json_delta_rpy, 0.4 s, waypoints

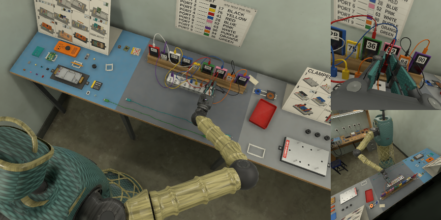R 927 -259 923, 99 14 0, 14 -99 0, 15. Base. Camera 183 -371 2242, 33 19 -93, 51 -86 0

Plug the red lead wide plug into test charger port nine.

{"arm": {"position": {"x": -2.9, "y": 0.1, "z": -14.2}, "rotation": {"roll": 0.0, "pitch": 0.1, "yaw": 0.0}, "grip": 0.00}, "base": {"forward": -0.1, "left": 0.0, "turn_left": 0.0}}
